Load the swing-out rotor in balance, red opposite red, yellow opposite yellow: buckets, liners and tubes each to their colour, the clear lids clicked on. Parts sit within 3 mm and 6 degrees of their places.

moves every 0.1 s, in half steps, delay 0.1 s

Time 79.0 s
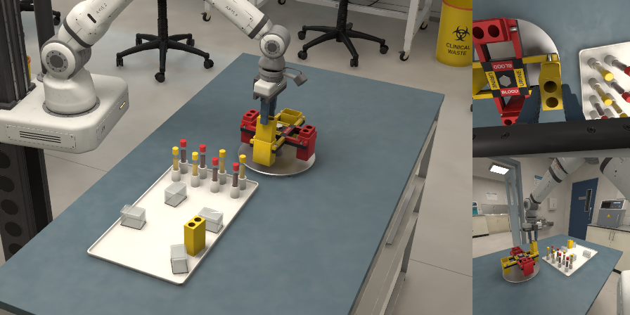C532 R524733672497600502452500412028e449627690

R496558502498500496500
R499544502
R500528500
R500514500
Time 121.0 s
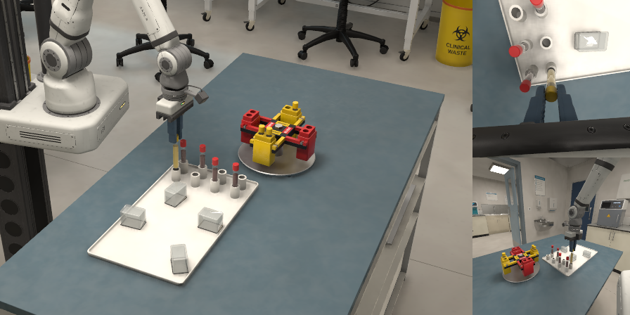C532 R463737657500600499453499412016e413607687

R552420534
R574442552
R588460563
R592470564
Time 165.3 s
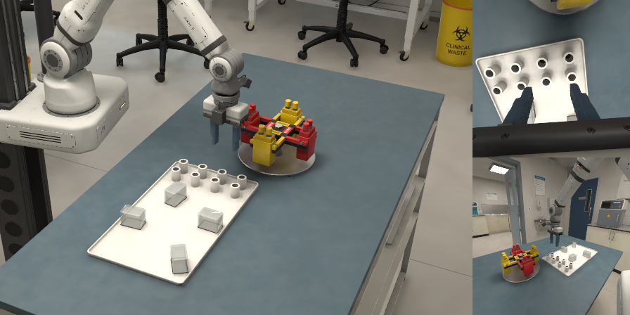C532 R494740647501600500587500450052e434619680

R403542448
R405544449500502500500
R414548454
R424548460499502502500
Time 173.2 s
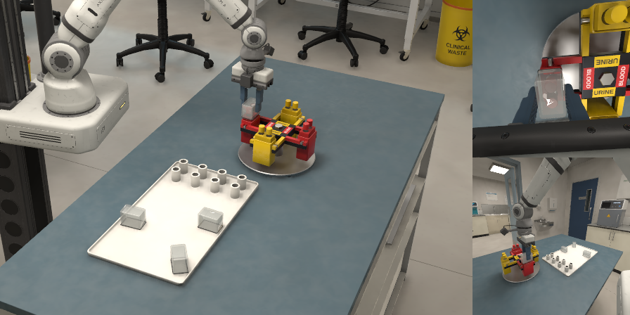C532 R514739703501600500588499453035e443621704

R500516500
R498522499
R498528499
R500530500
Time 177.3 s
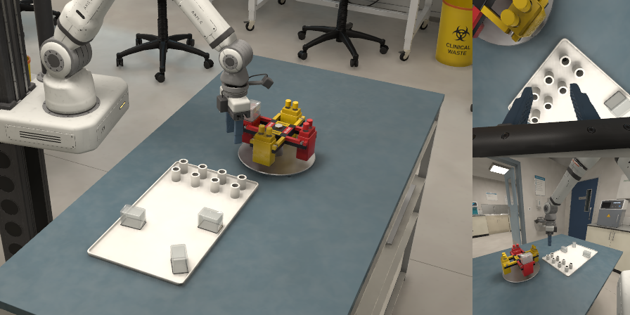C532 R501736653500600501531501405052e436619683

R476526414499538502500
R476528414500538500500
R476530414498538499500
R476530414497538500500
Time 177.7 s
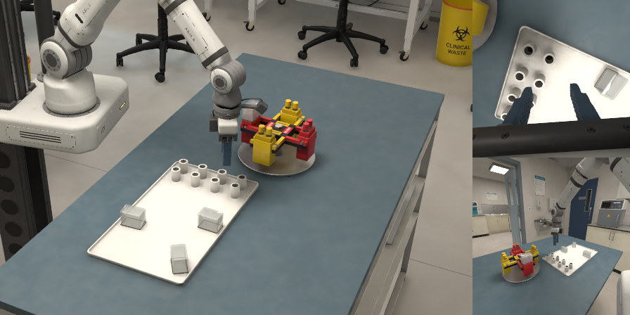C532 R497742635500600501504501400052e437623673

R478530416499538502500
R479534414500538500500
R476536414500538500500
R477536420498534499500
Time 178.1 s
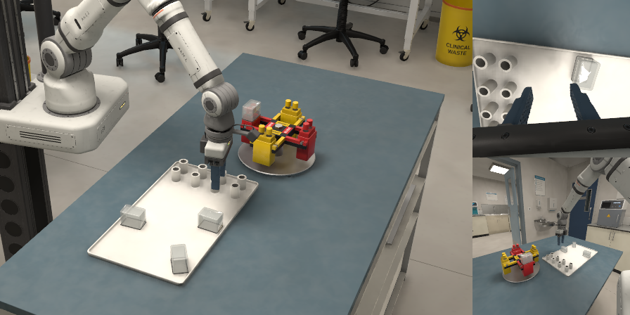C532 R492749617500600500477500403052e438629663

R481536431498530499500
R486530453500522500500
R493520474499512502500
R496510489
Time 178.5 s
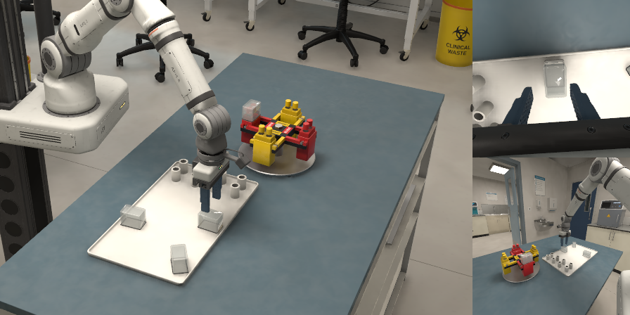C532 R489756605500600501458501409052e438635653

R500506497498502499500
hold
R500500500500500500500
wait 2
R501508498
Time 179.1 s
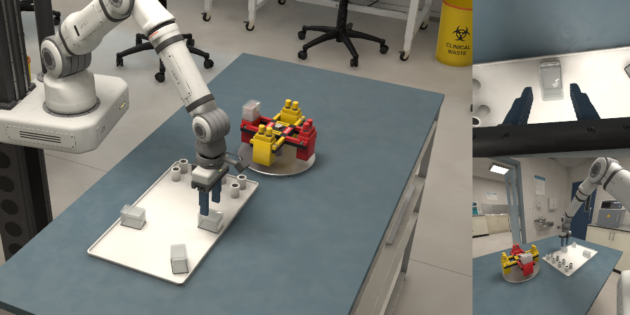C532 R488757604500600500457500410052e439637652

R501518498
R501534498
R500544500
R500540500
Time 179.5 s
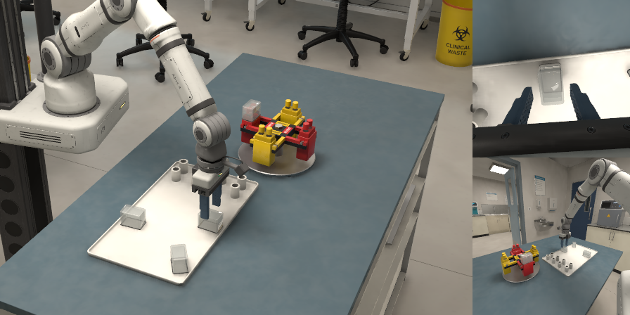C532 R489761603500600500457500410052e440639651

R500526500
R500512500
hold
hold
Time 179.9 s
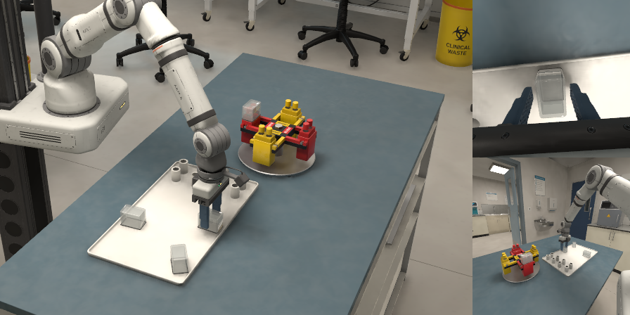C532 R489767603500600500457500410052e442642649

R499498502500502500460
R499498502500502500460
R500500500500500500460
R500500500500498500460
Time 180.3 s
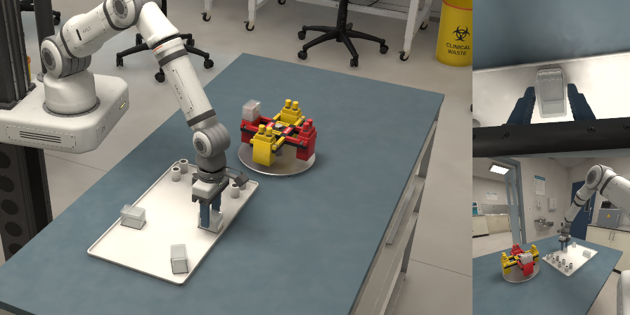C532 R489767604500600500456500410041e442642649

R500500500500500500464
hold
hold
hold
R500484500
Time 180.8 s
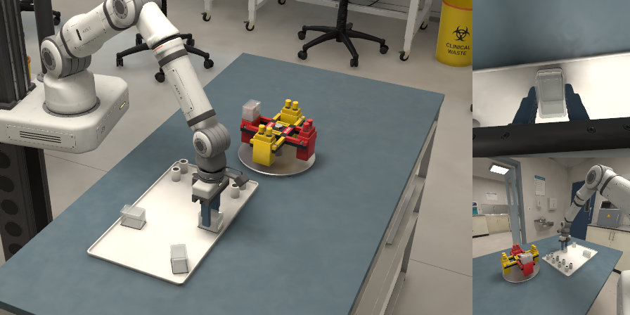C532 R489767604500600500456500410035e442642649

R503464503500498500500
R518442522500488500500
R535430543503476500500
R549430557504468501500
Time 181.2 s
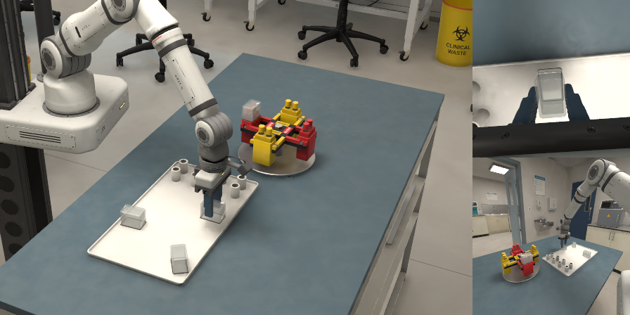C532 R490760605500600500459500409035e441639652

R557440563504464501500
R559450568504462501500
R559456570504460501500
R559460570503460503500
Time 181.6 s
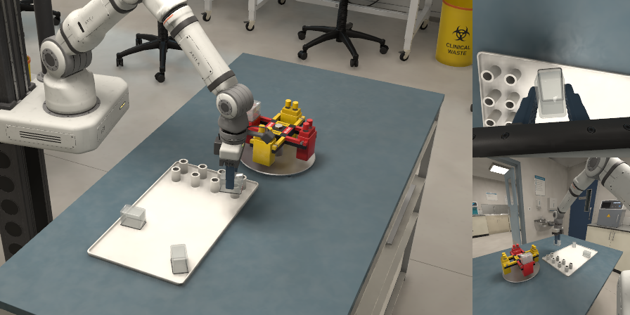C532 R503746620499600503487502401035e442633661

R557462569503462503500
R559464568503462503500
R559468568503462503500
R559470568503462503500
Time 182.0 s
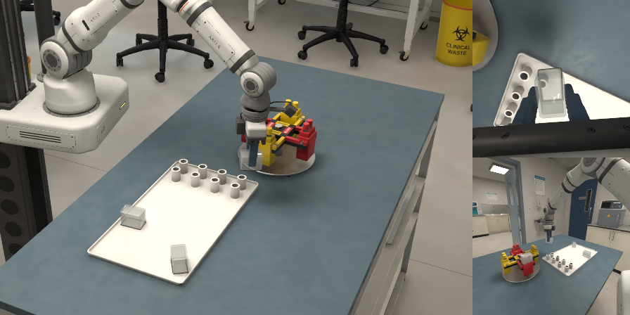C532 R513739633496600504512504401035e447632669

R559472570503462503500
R557474569503462503500
R557476569503460503500
R559476568503460503500
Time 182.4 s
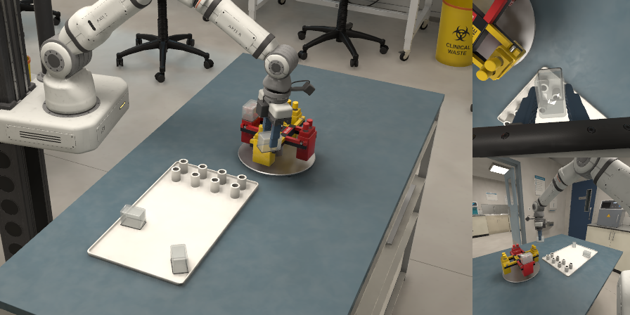C532 R525734647493600504538507408035e453635677

R559476568503462503500
R559478568502462504500
R559482568502462504500
R559486568502462504500
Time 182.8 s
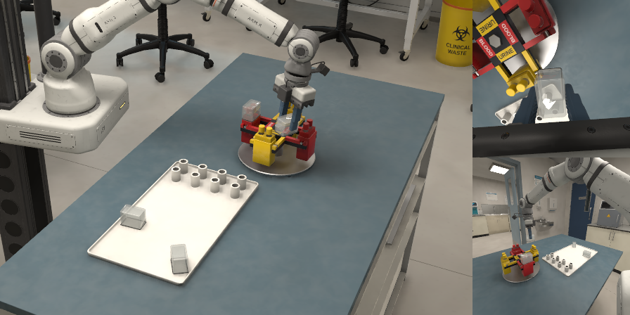C532 R539728663489599503565510425035e460640684

R556488568500462503500
R554492564500464503500
R551498558500466503500
R536506542500476503500
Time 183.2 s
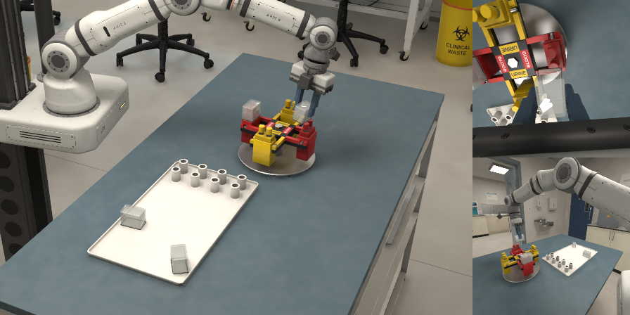C532 R551726677486599500582512445035e468650691

R520510523502486501500
R508508509
R503506503
hold
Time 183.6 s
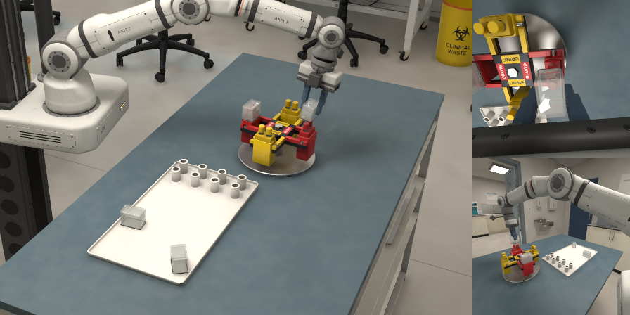C532 R555728681485599499587513453035e473657694

hold
hold
hold
hold
R499514502
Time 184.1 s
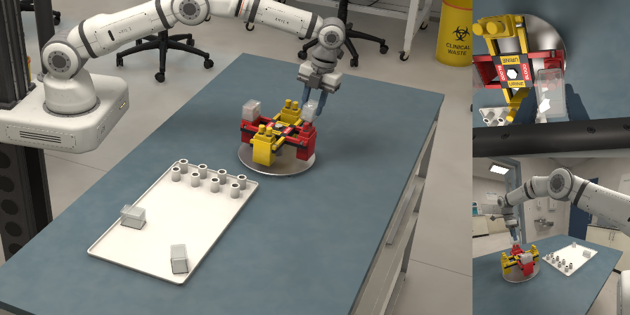C532 R555728681485599499587513453035e473657694

R500530503498498499500
R502538504
R503532503
R500522500
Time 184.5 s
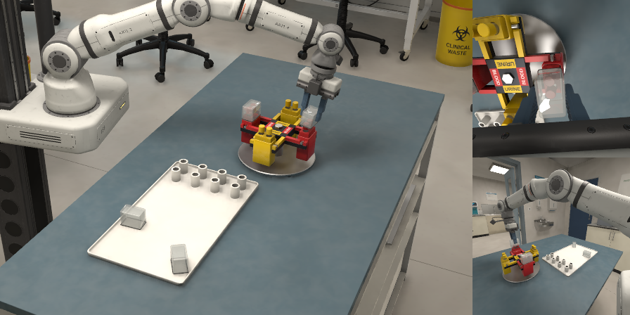C532 R555734682485599499588512453035e473659694

R498512499
R497506497
R494504498
R493504497
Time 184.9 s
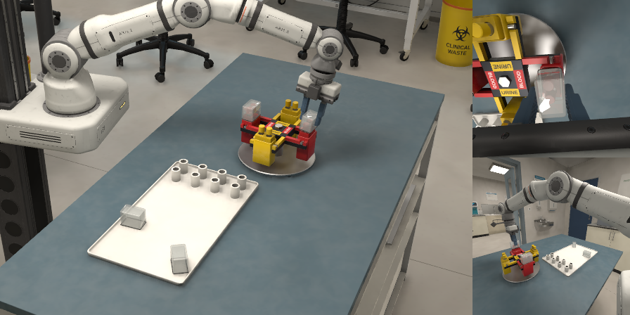C532 R555737681485599499588512453035e474659694

R493504497501500498500
R496506499502500494500
R497506500500500490500
R499504502500500484500
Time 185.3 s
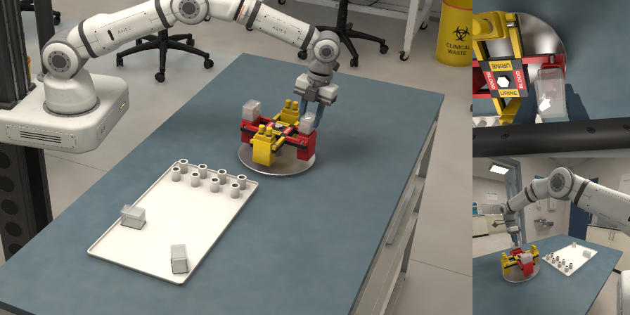C532 R554738681487599500588511453035e472657694

R500502503499500482500
R499500502500500484500
R499500502500500490500
hold
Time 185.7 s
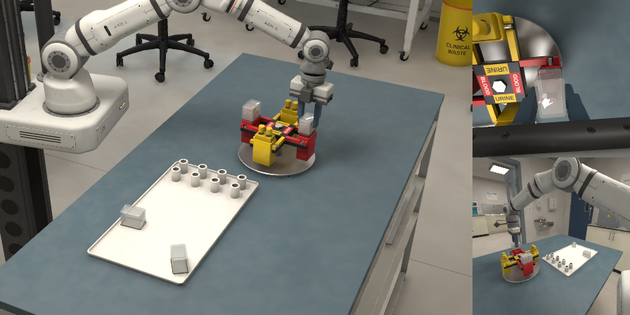C532 R554739681499600499588501453035e468649694

hold
R500500500
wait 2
R500504500
R500508500
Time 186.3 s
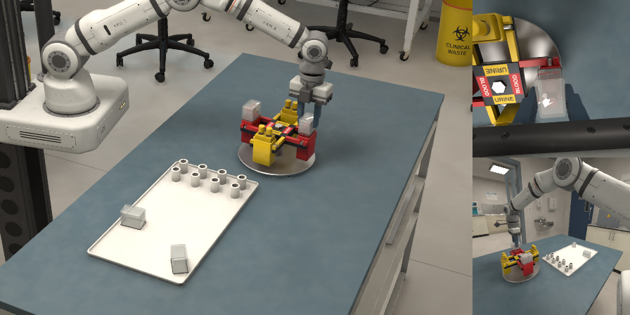C532 R554739681500600499588499453035e468648694

R500514500
R500518500
R498520499
R500528500
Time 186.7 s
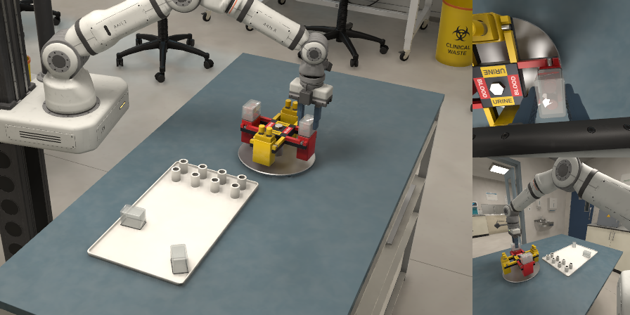C532 R554740681501600500588499453035e468649694

R500530500
hold
R500522500
R500514500
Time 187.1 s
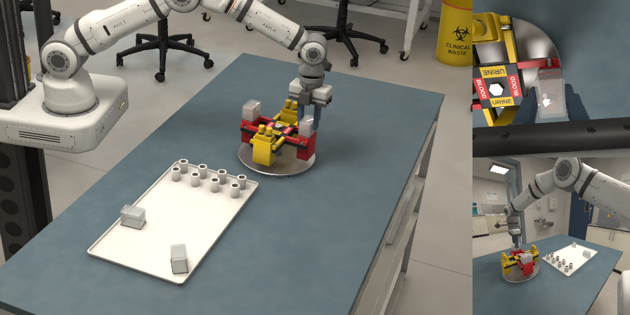C532 R554740681501600499588499453035e468649694

R500502500
R500494500
R498490499
R497488500
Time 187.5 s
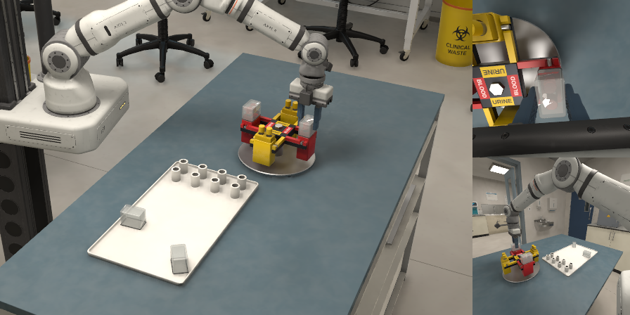C532 R554740681500600500588500453035e468649694

hold
hold
R500496500
hold
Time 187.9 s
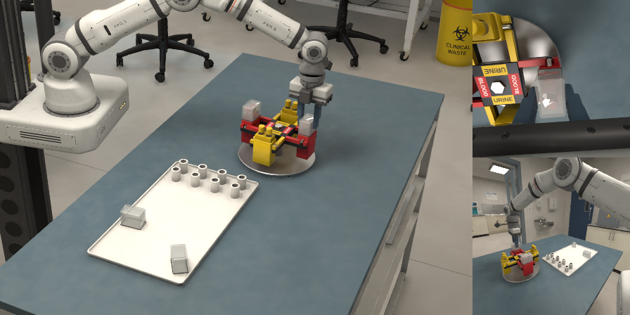C532 R554739681501600499588499453035e468648694

hold
hold
R500504500
R500508500
R500506500
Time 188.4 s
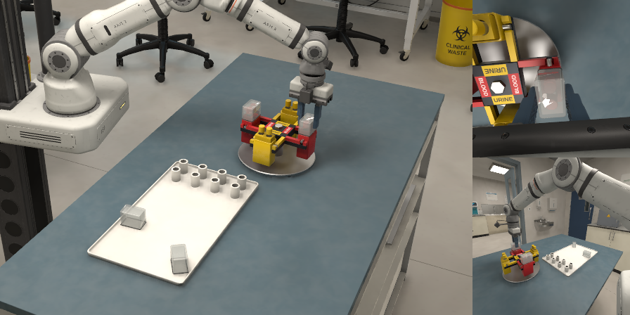C532 R554739681500600499588499453035e468649694

R500500500500500500511
hold
hold
hold
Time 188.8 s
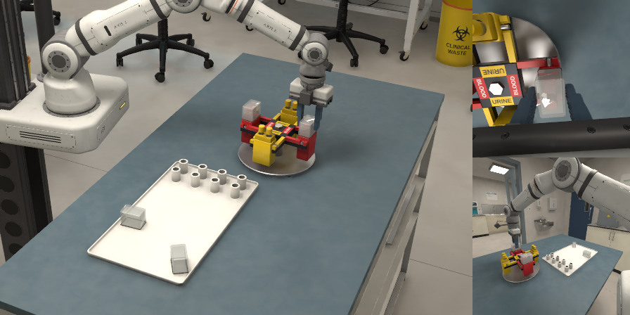C532 R554740681500600500588499453039e468649694

hold
hold
R499484502
R499466502
R497442497
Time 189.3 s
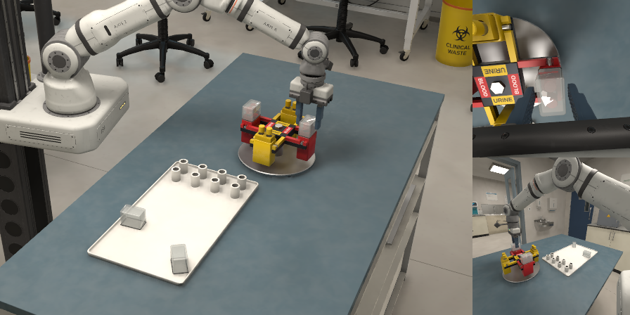C532 R554738681500600500588499453046e468649694

R488434493500504500506
R462448474500514500500
R431476455500524500500
R412496440500530500500
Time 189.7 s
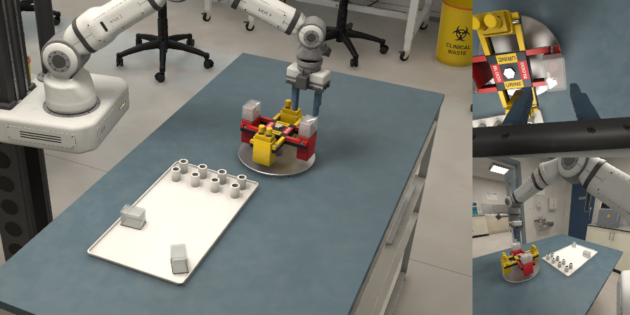C532 R549728678500600499585499448052e463642693

R406506438500532500500
R405512439502534501500
R406514438502534501500
R406516438500534500500
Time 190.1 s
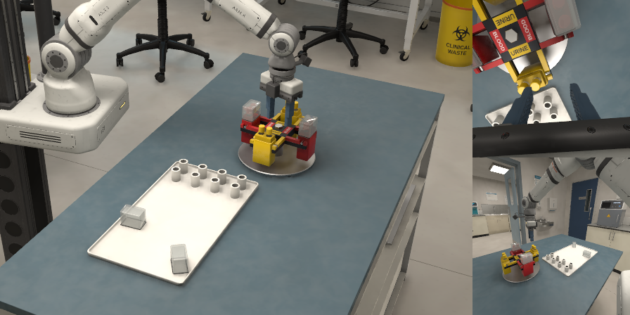C532 R530729665501600500570500429052e451630688

R406518438499534502500
R405518439499534502500
R406520438500532500500
R406520438500532500500
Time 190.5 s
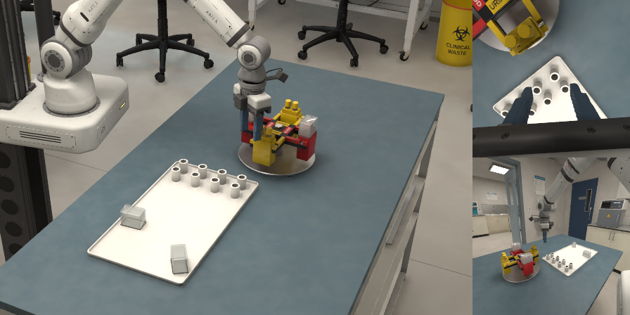C532 R511733652501600500551499414052e441622683

R408522439499532502500
R408522439500532503500
R408524439502534501500
R408524439500534500500
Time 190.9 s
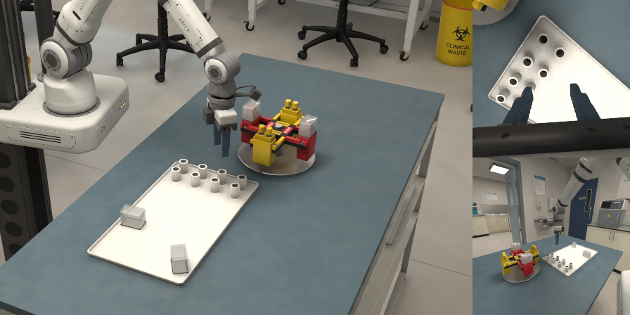C532 R491738639500600500530500405052e433619677

R407526441499532502500
R407526441499532502500
R408528439500532500500
R408528439500534500500
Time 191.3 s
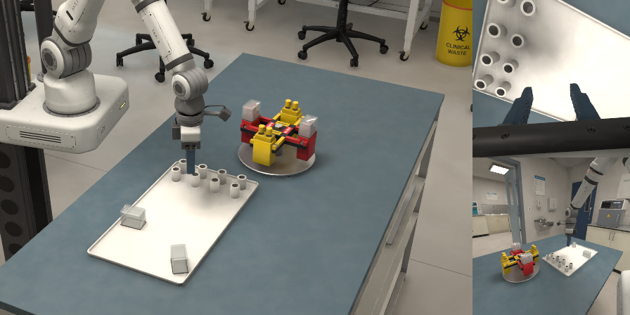C532 R472743627500600500506500400052e425617670

R409530440499532502500
R409532440499532502500
R411532441500532500500
R417534446500530500500
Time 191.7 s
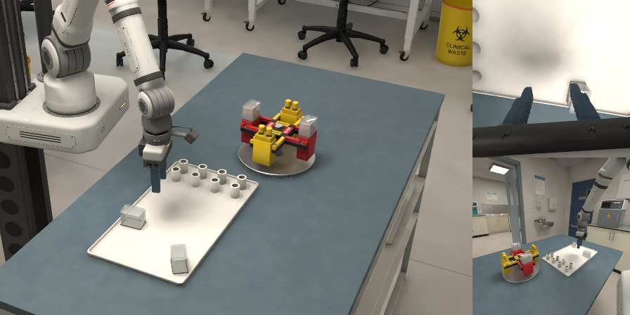C532 R453750614500600500483500402052e419618661

R429532454499524502500
R454526468499516502500
R474518482499510502500
R488512493
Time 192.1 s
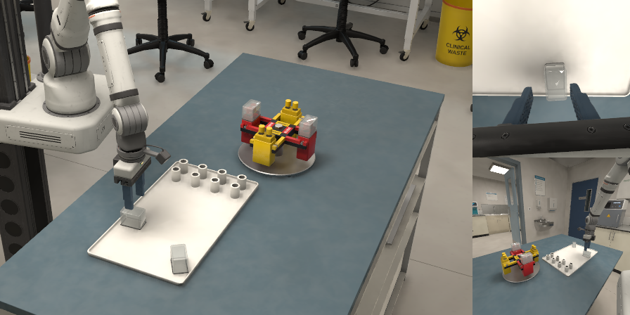C532 R441756606500600500468500405052e414621653

R495506496
R498502499500500500500
R500500500
hold
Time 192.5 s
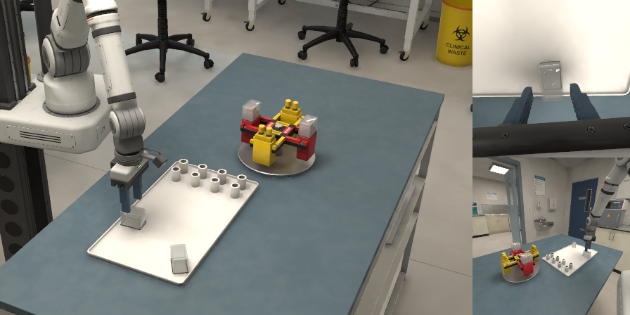C532 R440757605500600500466500406052e414622651

hold
R501508498
R501520498
R501534498
R500542500
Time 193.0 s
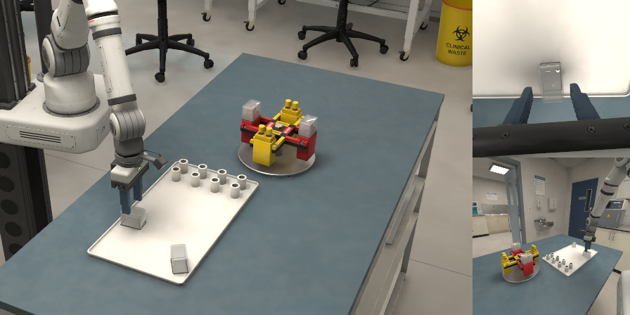C532 R440759605500600500466500406052e414623650

R500538500
R500526500
R500512500
hold
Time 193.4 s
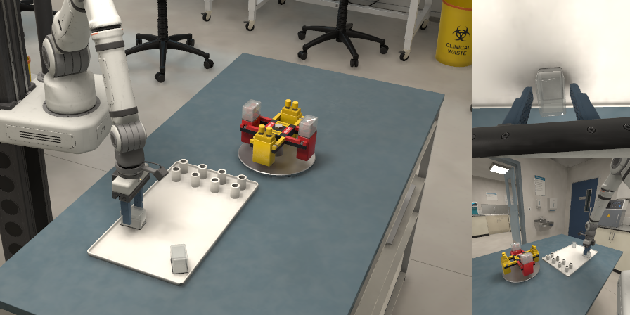C532 R440767605500600500466500406052e417628646

hold
R500500500500500500460
R500500500500500500460
R500500500500500500460
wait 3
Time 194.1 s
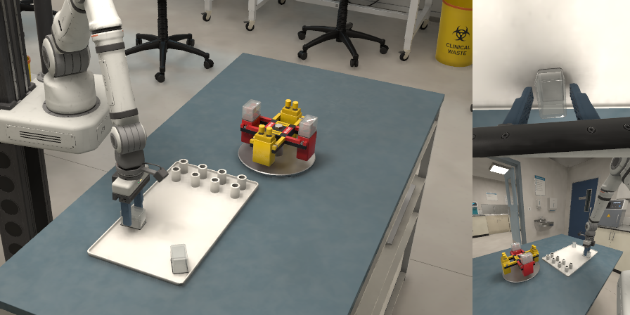C532 R440767605500600500466500406047e417628645

R500500500500500500460
R500500500500500500464
hold
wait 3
R500484500
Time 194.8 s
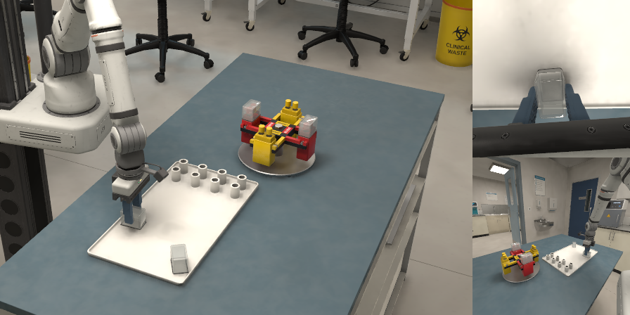C532 R440767605500600500467500406035e417628645

R505468504
R527450521502502501500
R550442540
R569442555504504501500
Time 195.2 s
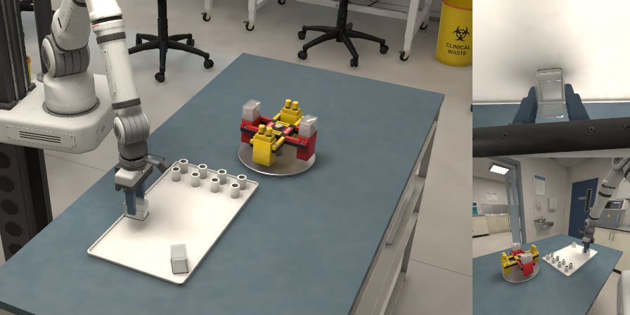C532 R443760607500600500466500406035e416625649

R575450560506504499500
R579456561506504499500
R581458562504504501500
R581458565504504501500
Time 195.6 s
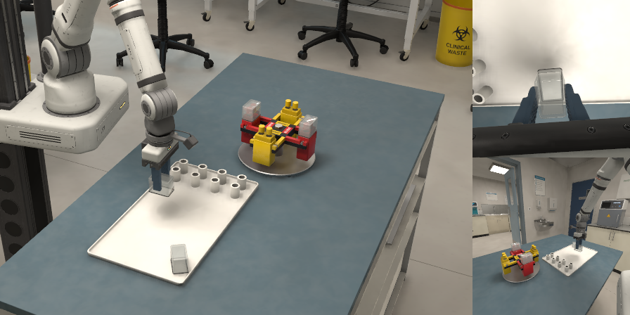C532 R459749620499600503463503407035e420619661

R581462565506504499500
R582464564506504499500
R584466565506506499500
R584466565506504499500
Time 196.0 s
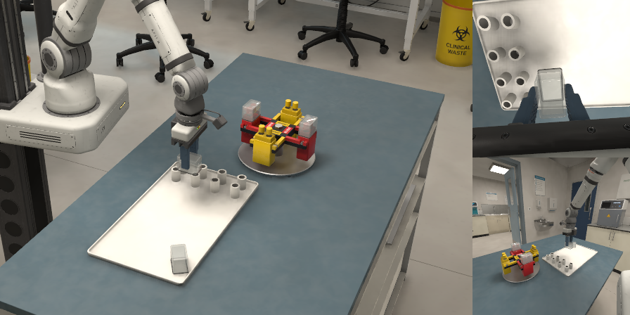C532 R474742632499600506461505408035e425617670

R583466566506504499500
R583468566506504499500
R584470565506504499500
R584472565506504499500
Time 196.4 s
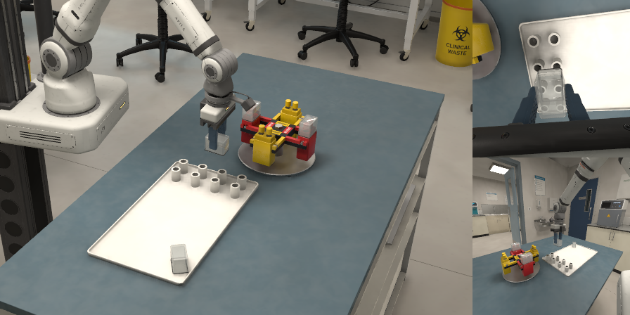C532 R493735647499600510457508410035e431618677

R584472565504506501500
R584474568504506501500
R584478568504504498500
R576484561504504498500
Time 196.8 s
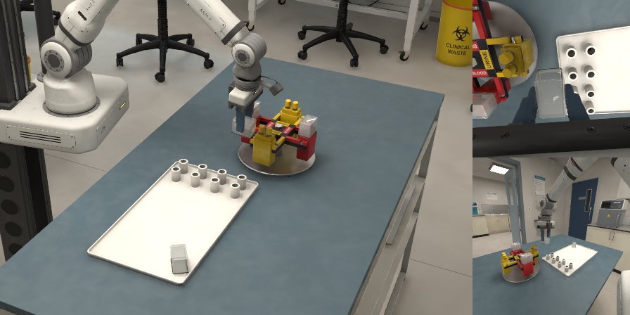C532 R511729661498599513454511412035e438621682

R567488551504504498500
R546496535
R527502521503502500500
R511506509
